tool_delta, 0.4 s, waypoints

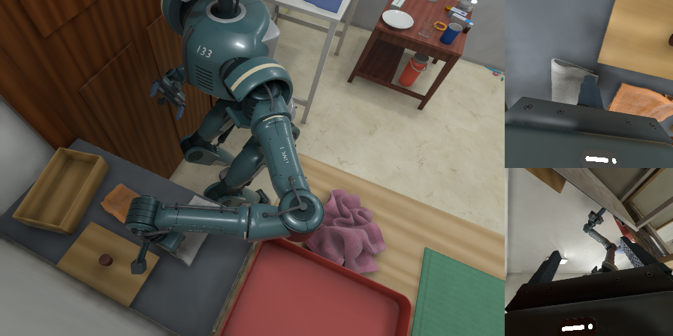R -273 792 715, 4 -28 -96, 62 76 -19, 110. L -186 746 200, 0 100 -1, -91 0 42, 0. Base. Camera 1567, 4 86 50, 100 -5 0

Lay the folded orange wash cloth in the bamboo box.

R500500500 L505505474500500501500 B500500500
